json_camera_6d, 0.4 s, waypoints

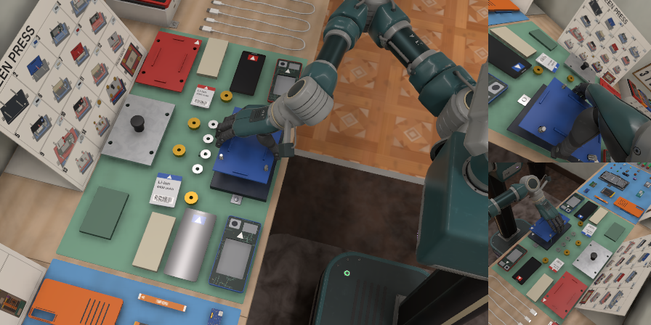R 10 -29 1151, -3 50 87, -97 -23 10, 96, tips 16 -17 120, 21 114 119, 4 113 122, -12 113 118, -28 106 101. Base. Camera 1051, 2 -49 -87
{"arm": {"position": [0.010, -0.029, 1.151], "rotation": [-0.247, 0.835, -0.492, -0.968, -0.229, 0.098], "gripper": 0.096, "thumb": [0.016, -0.017, 0.120], "index": [0.021, 0.114, 0.119], "middle": [0.004, 0.113, 0.122], "ring": [-0.012, 0.113, 0.118], "little": [-0.028, 0.106, 0.101]}, "base": [0.000, 0.000, 0.000]}

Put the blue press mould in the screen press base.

{"arm": {"position": [0.010, -0.020, 1.164], "rotation": [-0.246, 0.836, -0.491, -0.969, -0.227, 0.100], "gripper": 0.096, "thumb": [0.014, -0.004, 0.123], "index": [0.021, 0.106, 0.121], "middle": [0.004, 0.106, 0.123], "ring": [-0.012, 0.106, 0.120], "little": [-0.028, 0.106, 0.101]}, "base": [0.000, 0.000, 0.000]}
